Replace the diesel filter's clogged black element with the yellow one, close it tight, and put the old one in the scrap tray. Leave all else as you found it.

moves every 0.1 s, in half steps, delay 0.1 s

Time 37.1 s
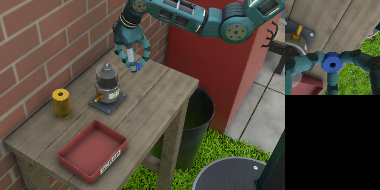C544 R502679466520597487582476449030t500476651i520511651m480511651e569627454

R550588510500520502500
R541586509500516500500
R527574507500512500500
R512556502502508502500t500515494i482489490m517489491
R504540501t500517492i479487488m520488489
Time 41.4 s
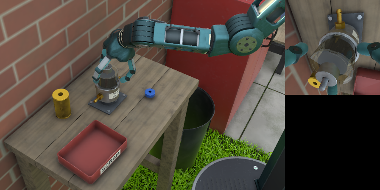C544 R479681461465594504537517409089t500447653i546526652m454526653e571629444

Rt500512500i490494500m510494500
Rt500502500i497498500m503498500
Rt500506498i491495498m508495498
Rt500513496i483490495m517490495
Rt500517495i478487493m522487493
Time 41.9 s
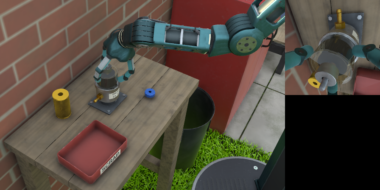C544 R479681461465594504537517409071t500457652i538522652m462522653e571629444

Rt500515496
R500488500
R500466500
R500438500
R500412500
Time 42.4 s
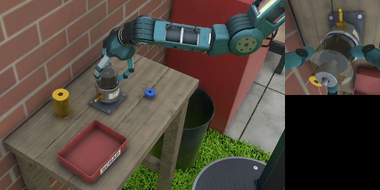C544 R479679461465594504537517409068t500459652i537521652m463521652e571629444

R500404500
R500412500
R504434512500502500500
R506456529500504500500
R511484553500506498500
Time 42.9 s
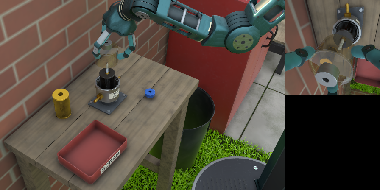C544 R479657462465594504537517409068t500459652i537521652m463521652e568627445

R516510577500510498500
R520536590500512500500
R520554592500514500500
R519564584500516498500
R518574576500516498500
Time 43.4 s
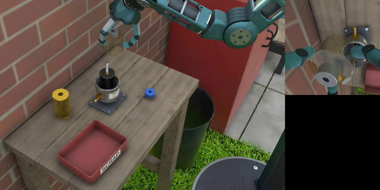C544 R482661481466594506529517406068t500459652i537521652m463521652e570628452

R515582567502516500500
R514590559502516500500
R510592547500516500500
R509594537500514500500
R505584524500510500500
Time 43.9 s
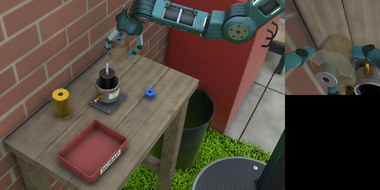C544 R486683498469594511515516402068t500459652i537521652m463521652e571628458

R502570512502506500500
R501550504502504500500
R500534498
R500518498
hold
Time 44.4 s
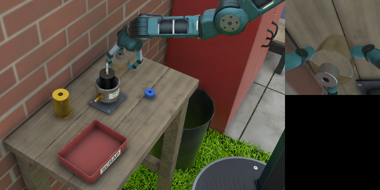C544 R487700501470594513510517402068t500459652i537521652m463521652e565623460

R500500500
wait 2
Rt500507499i489494498m511494498
R500498500t500501500i499500500m501500500
R500496500t500499500i501500500m499500500
R500494500t500499500i501501500m499501500
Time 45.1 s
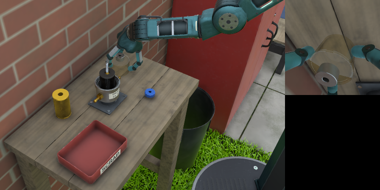C544 R487701501470594513510517402070t500458652i538522652m463522652e564622460

R500490500t500498500i502501500m499501500
R502484500t500497500i502501500m498501500
R502468500t500493500i505503500m494503500
R502452500m495503500
R499442496i503502500
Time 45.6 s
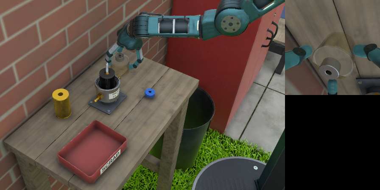C544 R487697501470594513510517402077t500453652i541524652m459523652e566624459

R499440490500498500500
R492434467500492500500
R486432443500486500500
R484430421500482500500
R483432414500480502500
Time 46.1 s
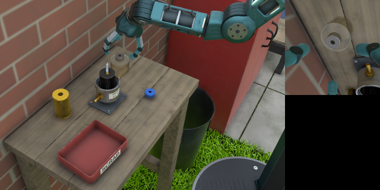C544 R485681495469594512514517402085t500449652i544525652m456525652e570628456

R480438408500478502500
R480444406500478502500
R478454408500482502500
R481468418500484500500
R486490437498488500500
